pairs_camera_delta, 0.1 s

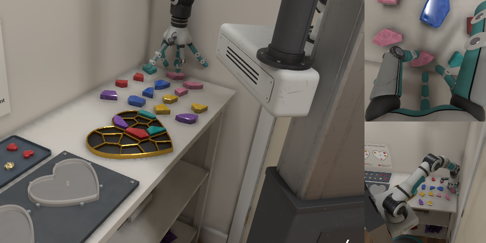R -30 -207 1366, -12 87 49, -39 -49 78, 50, tips 0 -33 147, 113 -36 129, 19 26 147, -19 26 147, -112 -36 130. Base. Camera 535, 12 -87 -48

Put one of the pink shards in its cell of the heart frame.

position x=-3 y=+14 z=+8 grip=-1 index index_x=-1 index_y=+0 index_z=+1 middle middle_x=+0 middle_y=+0 middle_z=+0 ring ring_x=+0 ring_y=+0 ring_z=+0 little little_x=-1 little_y=-1 little_z=-1 | base forward=+0 left=+0 turn_left=+0.0
